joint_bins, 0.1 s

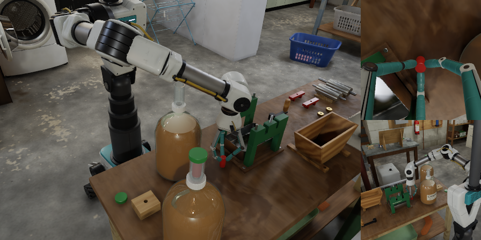R joints 109 7 -127 70 -64 62 30, 604 51 44, 0 0 -100, -93 -38 0, 16, tips 0 -15 198, 12 7 198, -12 7 198. Torso joints 273. Camera 1047 -574 750, -59 55 -59, 67 75 2

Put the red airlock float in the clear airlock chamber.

131 129 129 129 129 131 127 1 128 128 128 128 128 128 128 128 128 128
